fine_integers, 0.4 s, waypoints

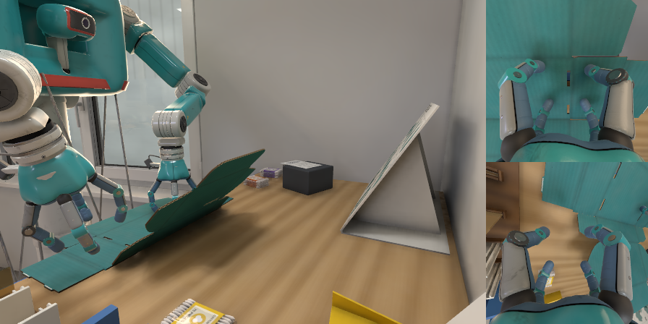R 403 -263 883, 4 36 -93, 64 71 30, 71, tips 0 -42 123, 42 0 123, 0 42 123, -41 0 123. L 333 67 795, 1 -1 -100, -55 83 -1, 71, tips 0 42 123, 50 0 123, 0 -42 123, -41 0 123. Base. Camera 747 -558 1057, -33 92 -20, 94 33 -2
40259,-26337,88261,-10427,-28220,-5412,7053,0,-4184,12306,4228,0,12325,0,4209,12302,-4139,0,12280,33310,6675,79464,-9085,30026,-141,7118,0,4241,12270,4953,0,12264,0,-4217,12290,-4053,0,12255,0,0,0

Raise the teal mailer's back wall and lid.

38181,-25830,85433,-14106,-26919,-3563,7040,0,-4251,12269,4309,0,12330,0,4298,12266,-4119,0,12285,33115,6851,78545,-9073,29996,0,4007,0,3073,12091,2928,0,12030,0,-2587,12017,-2620,0,11982,-1,-3,-2
